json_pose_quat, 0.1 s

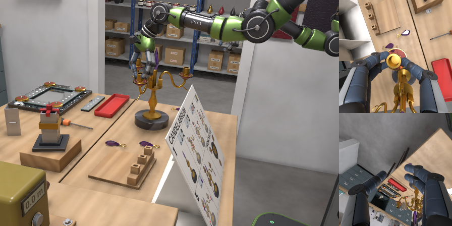R 565 -139 315, 41 2 -91, -80 49 -34, 38, tips 0 -28 146, 12 27 146, -12 27 146. L 688 373 253, -15 34 -93, 98 -9 -19, 23, tips 0 20 146, 12 -21 147, -12 -19 147. Base. Camera 30 1324 602, 44 -81 -39, -86 -51 9
{"right": {"position": [0.565, -0.139, 0.315], "rotation": [0.183, -0.494, 0.845, -0.097], "gripper": 0.038, "thumb": [0.000, -0.028, 0.146], "index": [0.012, 0.027, 0.146], "middle": [-0.012, 0.027, 0.146]}, "left": {"position": [0.688, 0.373, 0.253], "rotation": [0.181, -0.736, -0.649, -0.059], "gripper": 0.023, "thumb": [0.000, 0.020, 0.146], "index": [0.012, -0.021, 0.147], "middle": [-0.012, -0.019, 0.147]}, "base": [0.000, 0.000, 0.000]}

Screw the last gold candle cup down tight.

{"right": {"thumb": [0.000, -0.027, 0.146]}, "left": {"rotation": [0.162, -0.855, -0.482, -0.103], "gripper": 0.010, "thumb": [0.000, 0.008, 0.141], "index": [0.012, -0.010, 0.143], "middle": [-0.012, -0.011, 0.144]}}
